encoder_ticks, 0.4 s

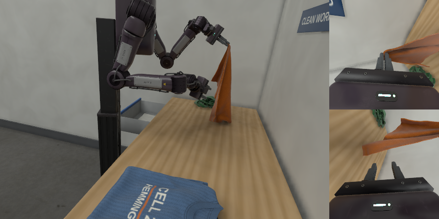R joints -23 -6 16 119 -62 -27 -78, 439 -103 1078, 66 61 -43, 38 21 90, 44. L joints 31 9 -14 121 -60 -87 -16, 585 106 1336, 88 -4 -48, -48 4 -88, 3. Torso joints 940. Base. Camera 112 -1152 1372, 9 93 -36, 100 -7 7
1790,1985,2231,3402,1338,1742,1163,44,2395,2149,1890,3426,1365,1055,1867,3,940,0,0,2048

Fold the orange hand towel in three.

1797,1977,2263,3367,1300,1841,1177,44,2395,2009,1951,3468,1350,931,1786,0,940,0,0,2048
